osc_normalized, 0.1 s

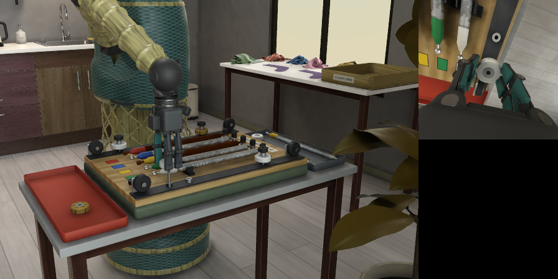R 891 -495 142, -1 -1 -100, 99 -11 -1, 47. Base. Camera 1875 -1136 556, -75 60 -29, 62 78 -1

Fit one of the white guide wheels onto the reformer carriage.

[0.003, 0.003, -0.009, 0.000, 0.000, 0.000, 0.33, 0.000, 0.000, 0.000]
